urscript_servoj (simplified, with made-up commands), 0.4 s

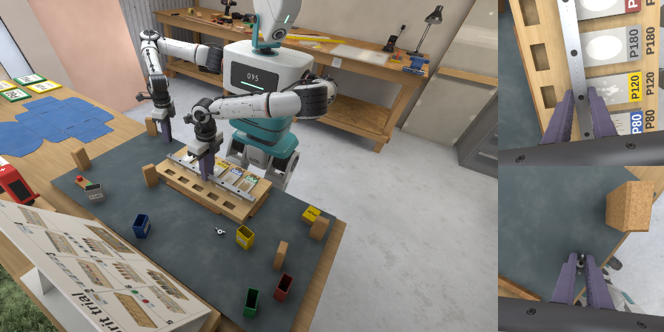R joints 113 74 -124 131 87 -77 120, 329 -307 873, 0 0 -100, -90 -43 0, 14. L joints 107 11 -111 93 107 -72 -14, 436 8 908, 0 0 -100, -100 0 0, 24. Torso joints 346. Base. Camera 923 427 1512, -67 -35 -65, -52 85 8
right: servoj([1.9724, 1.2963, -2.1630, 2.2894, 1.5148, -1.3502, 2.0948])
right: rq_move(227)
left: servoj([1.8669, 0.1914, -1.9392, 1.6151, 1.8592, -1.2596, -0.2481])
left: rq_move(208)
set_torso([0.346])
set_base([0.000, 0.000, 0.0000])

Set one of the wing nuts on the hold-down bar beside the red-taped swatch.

right: servoj([1.9829, 1.2887, -2.1502, 2.2879, 1.5342, -1.3634, 2.0975])
right: rq_move(255)
left: servoj([1.8756, 0.1959, -1.9302, 1.6151, 1.8670, -1.2707, -0.2519])
left: rq_move(188)
set_base([0.000, 0.000, 0.0001])
